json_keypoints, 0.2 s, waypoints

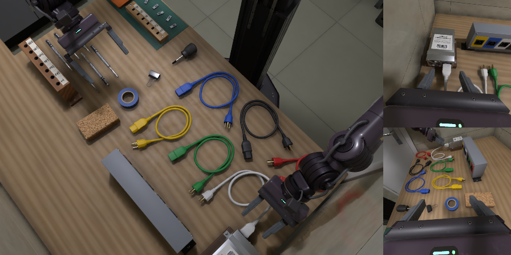R 416 -215 148, 9 79 -61, 98 -20 -10, 110. L 509 336 71, 73 -15 -67, -20 -98 0, 61. Camera 620 216 880, -25 -19 -95, -59 80 0
{"right": {"points": [405.4, -309.7, 221.4, 353.1, -202.7, 154.8, 479.9, -228.0, 141.4]}, "left": {"points": [421.3, 353.6, 151.4, 500.9, 296.0, 71.4, 517.2, 375.3, 71.5]}}

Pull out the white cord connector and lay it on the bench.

{"right": {"points": [405.6, -309.7, 221.2, 353.4, -202.6, 154.7, 480.2, -227.9, 141.3]}, "left": {"points": [435.8, 351.6, 136.4, 515.7, 294.5, 56.4, 531.7, 373.8, 56.7]}}
